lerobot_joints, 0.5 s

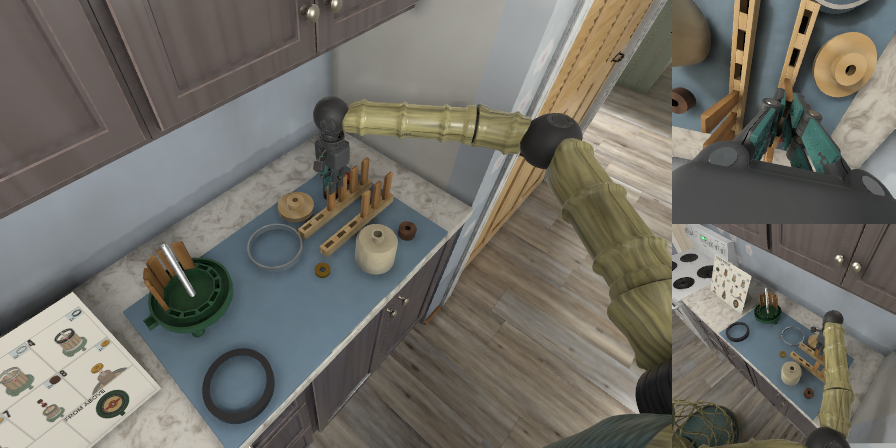R joints 89 49 88 80 89 87 -57, 865 -379 142, -1 -1 -100, 100 -3 -1, 9. Torso joints 760. Base. Camera 336 187 923, 42 -46 -78, -74 -68 0
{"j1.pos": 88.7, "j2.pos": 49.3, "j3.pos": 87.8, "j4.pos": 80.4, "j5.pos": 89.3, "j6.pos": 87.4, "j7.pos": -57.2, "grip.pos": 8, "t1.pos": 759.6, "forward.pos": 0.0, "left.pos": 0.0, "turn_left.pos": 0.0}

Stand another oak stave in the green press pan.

{"j1.pos": 91.5, "j2.pos": 49.1, "j3.pos": 88.1, "j4.pos": 80.4, "j5.pos": 90.7, "j6.pos": 90.0, "j7.pos": -56.6, "grip.pos": 0, "t1.pos": 759.6, "forward.pos": 0.0, "left.pos": 0.0, "turn_left.pos": 0.0}
